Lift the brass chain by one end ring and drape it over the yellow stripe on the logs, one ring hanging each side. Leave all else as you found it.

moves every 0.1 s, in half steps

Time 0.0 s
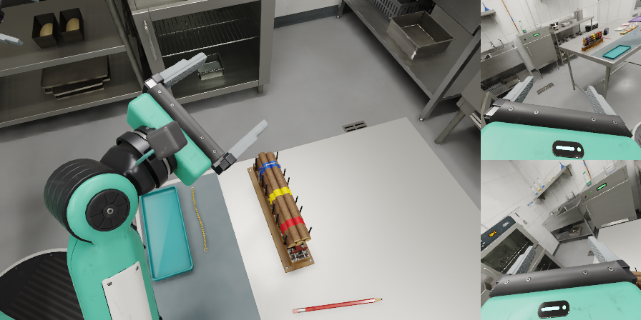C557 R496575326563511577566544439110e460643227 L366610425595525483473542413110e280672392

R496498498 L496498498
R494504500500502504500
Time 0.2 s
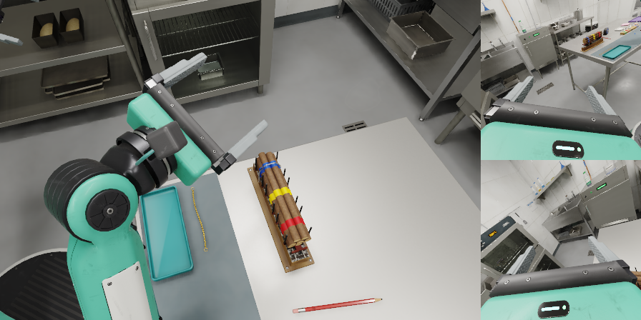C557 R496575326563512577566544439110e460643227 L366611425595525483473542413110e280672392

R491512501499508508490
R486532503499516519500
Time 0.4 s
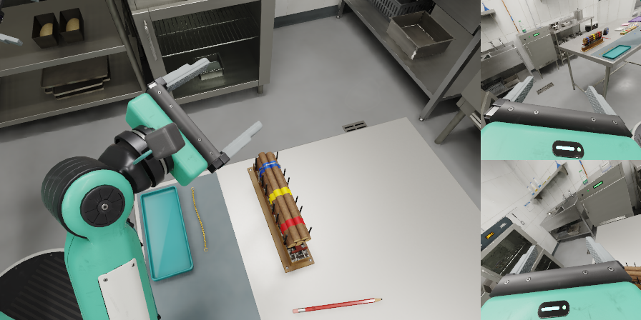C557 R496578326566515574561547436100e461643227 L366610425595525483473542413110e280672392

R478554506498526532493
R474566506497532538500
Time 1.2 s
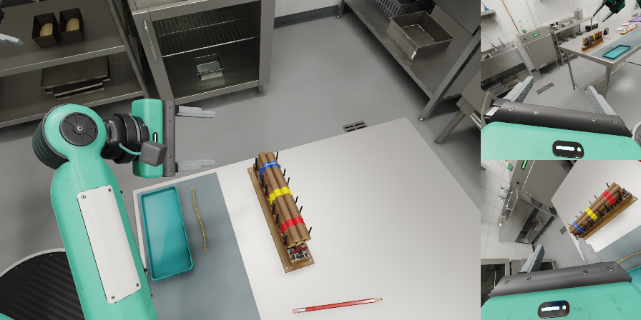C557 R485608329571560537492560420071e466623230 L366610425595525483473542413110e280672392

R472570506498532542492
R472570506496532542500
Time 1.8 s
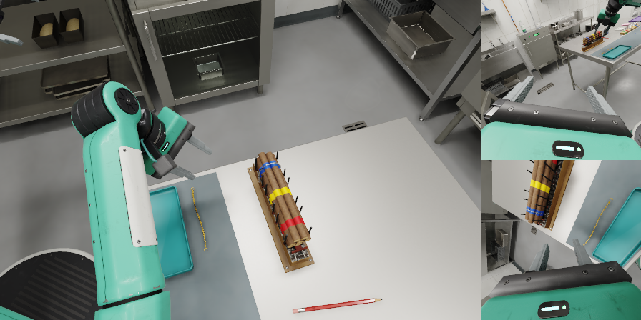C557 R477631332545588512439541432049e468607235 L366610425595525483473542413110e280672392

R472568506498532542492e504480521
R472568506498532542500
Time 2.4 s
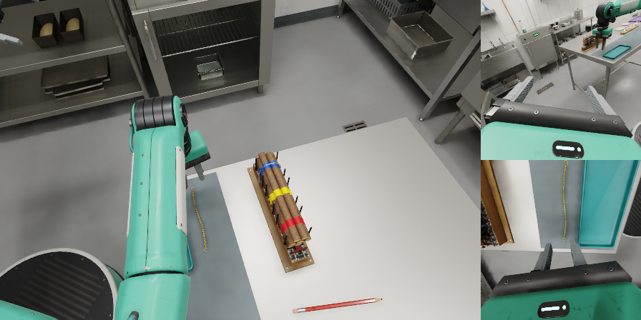C557 R469653334506600500409506459036e469603240 L366610425595525483473542413110e280672392

R487526501499514517500
R491512501501506509500
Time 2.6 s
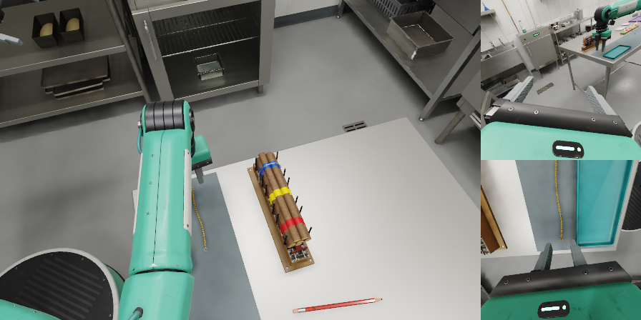C557 R468655334501600500407501462036e469603241 L366610425595525483473542413110e280672392

R496502498501502503497
R498498499500500500497
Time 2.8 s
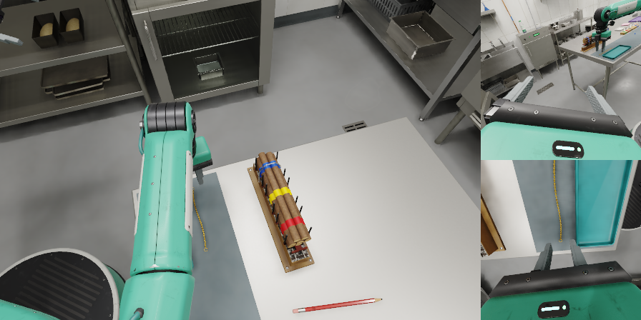C557 R468655334500600500407500463036e469603241 L366610425595525483473542413110e280672392

R498496499500500500497
R498496499500500500497
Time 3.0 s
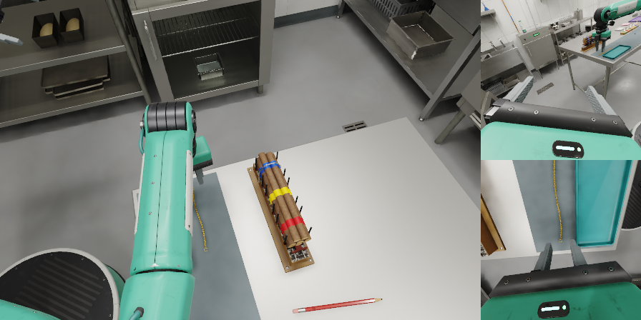C557 R468655334500600500407500463036e469603241 L366610425595525483473542413110e280672392

hold
R496498498
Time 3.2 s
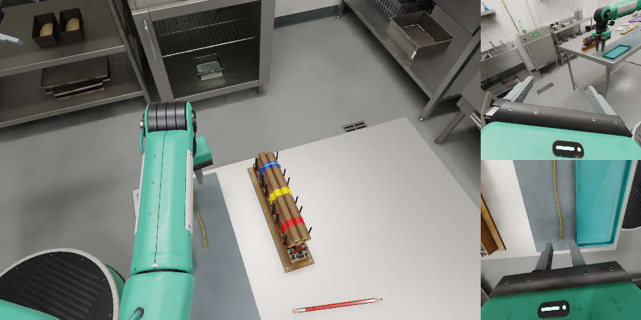C557 R468655334500600500407500463033e469603241 L366610425595525483473542413110e280672392

hold
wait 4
R496496498
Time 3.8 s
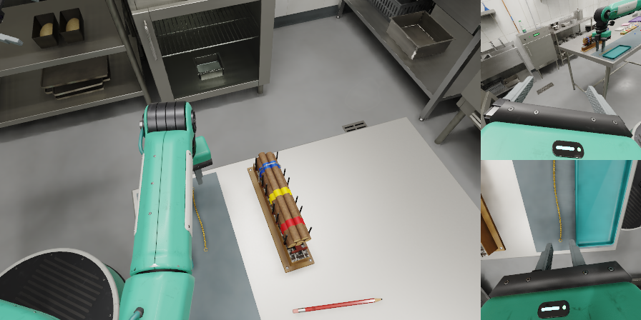C557 R468655334500600500407500463033e469603241 L366610425595525483473542413110e280672392

R494494498
hold
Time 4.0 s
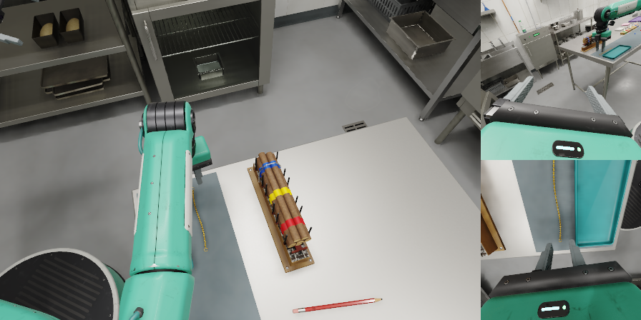C557 R468655334500600500407500463033e469603241 L366610425595525483473542413110e280672392

hold
R498500499500500500495
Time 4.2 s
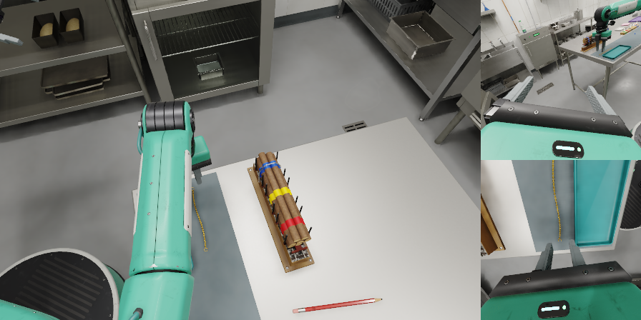C557 R468655334500600500407500463033e469603241 L366610425595525483473542413110e280672392

R497512501
R497526501500500500494
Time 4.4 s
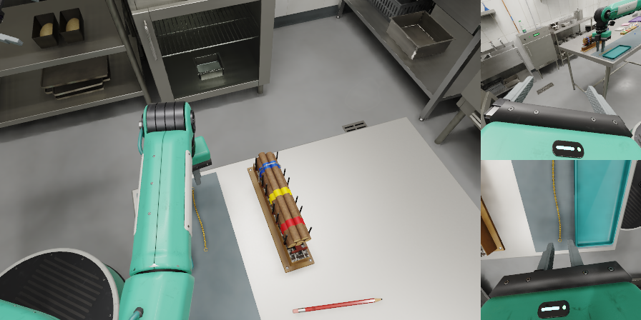C557 R468656334500600500407500463028e469603241 L366610425595525483473542413110e280672392

R497530501
R498526499
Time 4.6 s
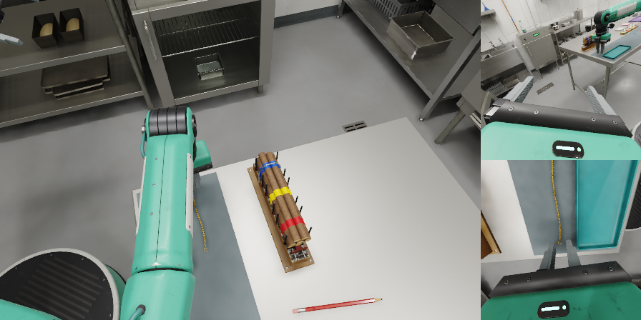C557 R468660335500600500407500463022e469603241 L366610425595525483473542413110e280672392

R498518499
R496510498
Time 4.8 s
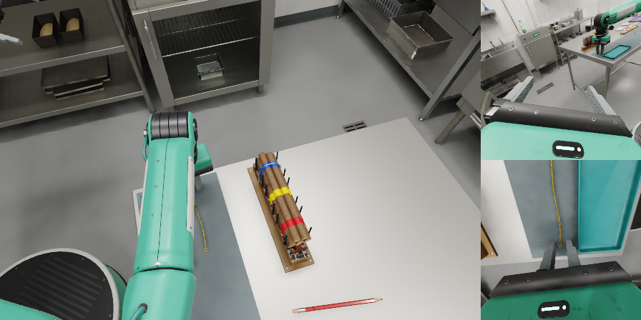C557 R468662335500600500407500463022e469603241 L366610425595525483473542413110e280672392

hold
R498500499501500498497
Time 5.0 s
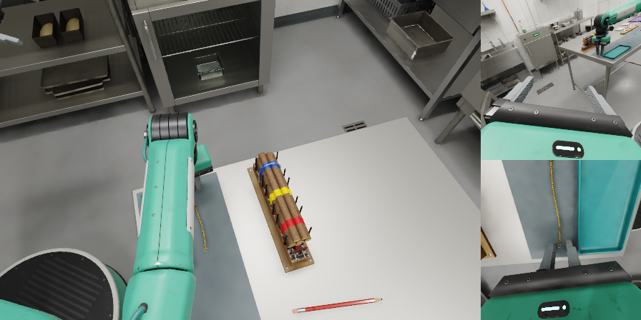C557 R468663335500600500407500463022e469603241 L366610425595525483473542413110e280672392

hold
hold
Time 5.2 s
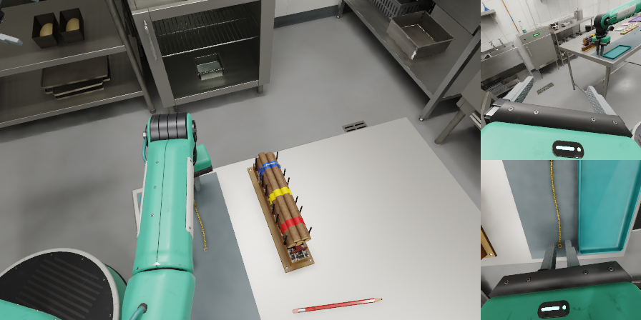C557 R468663335501600500407500463019e469603241 L366610425595525483473542413110e280672392

hold
hold
R498498499500500500481
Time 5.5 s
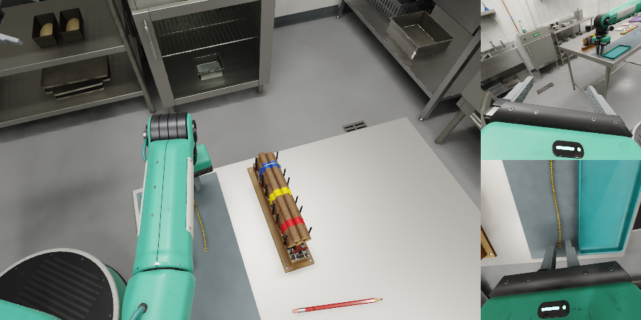C557 R468663335500600500407500463009e469603241 L366610425595525483473542413110e280672392

hold
hold
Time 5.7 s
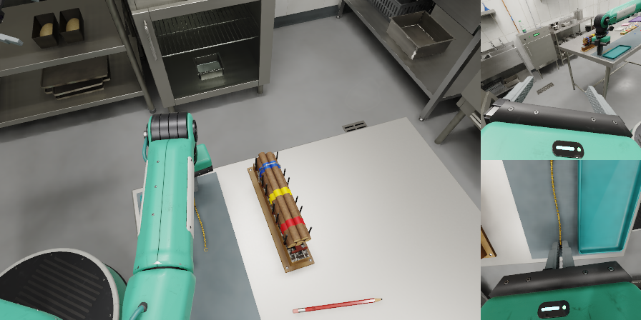C557 R468663335500600500407500463007e469603242 L366611425595525483473542413110e280672392

hold
R497496497500498500500
R497490497499494497500
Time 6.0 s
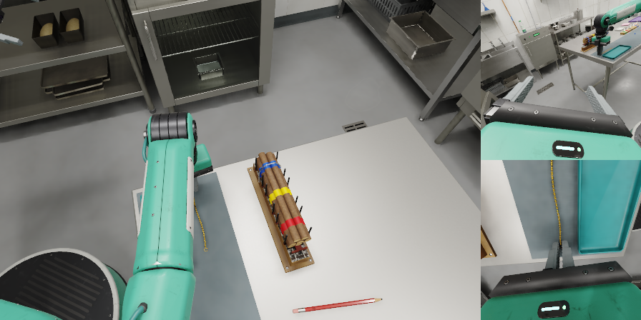C557 R468663335500600500407500462007e469603241 L366610425595525483473542413110e280672392

R500480496497488492500
R501470492495480487500
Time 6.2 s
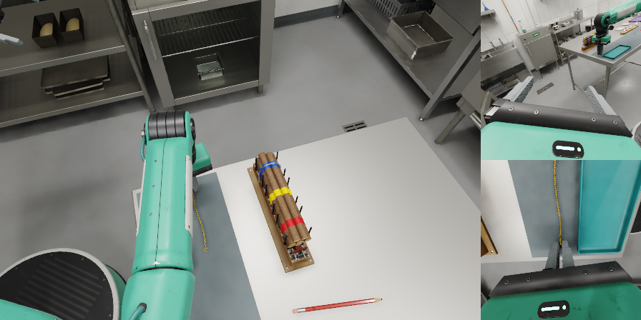C557 R468661334503600499409502459007e469603242 L366610425595525483473542413110e280672392

R506460481492470482500
R510452470490462476500
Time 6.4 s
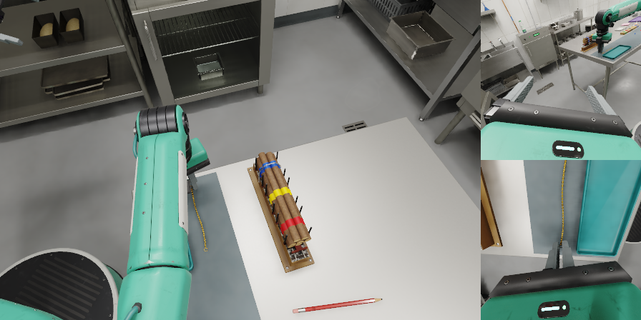C557 R469657333509600497414506449007e469602241 L366610425595525483473542413110e280672392

R514450462489458474500
R515452459487456473500
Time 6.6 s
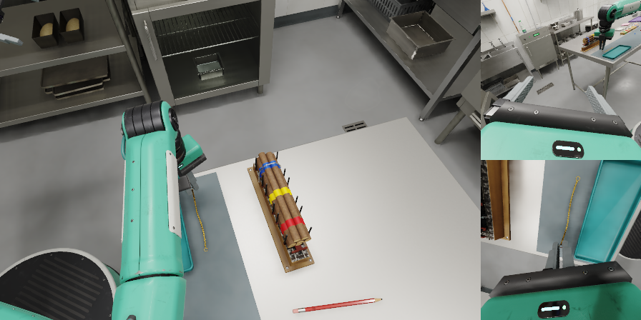C557 R470652329519598495424512436007e468604238 L366610425595525483473542413110e280672392

R516454457488456471500
R516454457488456471500
